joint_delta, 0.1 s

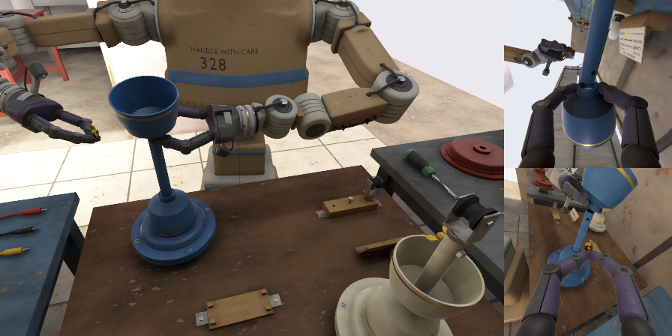R joints 66 82 -61 106 -32 43 137, 419 -276 983, 30 89 -33, 93 -20 31, 0, tips 0 -6 146, 0 7 146. L joints 72 18 -88 98 7 -6 -8, 445 -141 1011, 30 -95 6, 93 28 -24, 28, tips 0 22 145, 0 -22 146. Torso joints 394. Base. Camera 889 9 1263, -79 3 -61, 4 100 1

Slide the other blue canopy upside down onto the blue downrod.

Rt500510495i500484492 L492499497494504506495485t500477490i500532485 B500500500
